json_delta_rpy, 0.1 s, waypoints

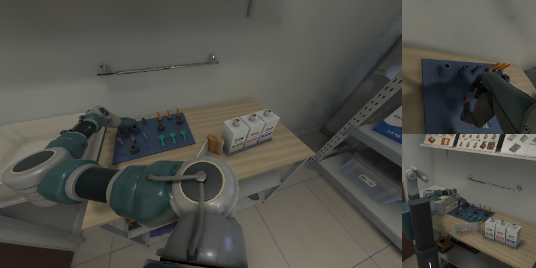R 507 -579 29, -1 1 -100, -32 -95 0, 15, tips 17 26 106, 18 68 108, 6 43 74, -10 40 66, -22 39 60. Base. Head -84 45. Camera 63 -85 566, 7 -70 -71, -99 -10 0

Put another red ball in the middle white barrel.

{"arm": {"position": {"x": -4.8, "y": -1.6, "z": -20.8}, "grip": 0.16, "thumb": {"thumb_x": 0.0, "thumb_y": 0.0, "thumb_z": 0.3}, "middle": {"middle_x": 0.0, "middle_y": 0.0, "middle_z": 0.1}, "ring": {"ring_x": -0.1, "ring_y": -0.1, "ring_z": 0.0}, "little": {"little_x": 0.3, "little_y": 0.0, "little_z": 0.0}}, "base": {"forward": -0.3, "left": -0.1, "turn_left": 0.0}, "head": {"pan": 0.3, "tilt": 0.0}}
